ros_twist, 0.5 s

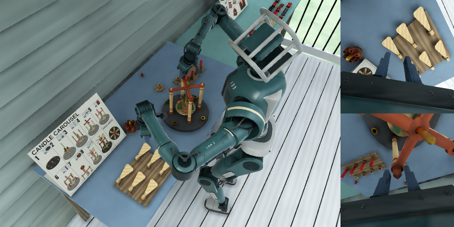R 396 -115 236, 24 -11 -97, 40 91 0, 32. L 449 297 183, 0 0 -100, -37 93 0, 32. Base. Camera 120 934 1249, 20 -59 -78, -95 -32 0

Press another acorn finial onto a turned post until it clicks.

right_twist: {linear: {x: -0.009, y: 0.003, z: 0.042}, angular: {x: 0.00, y: 0.00, z: 0.00}}
right_gripper: {position: 0.032}
left_twist: {linear: {x: 0.000, y: 0.000, z: 0.000}, angular: {x: 0.00, y: 0.00, z: 0.00}}
left_gripper: {position: 0.032}
cmd_vel: {linear: {x: 0.000, y: 0.000}, angular: {z: 0.000}}
